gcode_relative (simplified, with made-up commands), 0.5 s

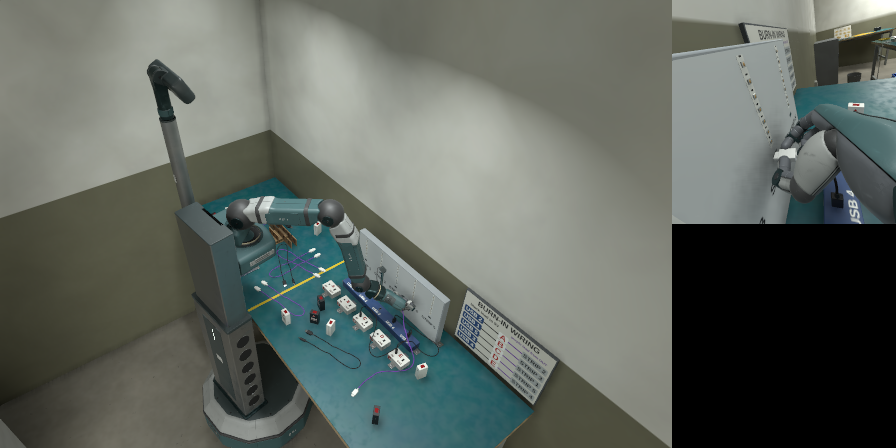R 473 -519 118, 79 -16 -60, -20 -98 0, 3, tips 14 35 105, 18 61 110, 6 46 62. Base. Camera -639 -1222 1617, 53 55 -65, 73 -69 1

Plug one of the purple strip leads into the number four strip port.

G91 G1 X-13.2 Y-0.4 Z0.9 A0.1 B0.0 C-0.8 S0.0
M100 (base) 0.5 0.0 0.2
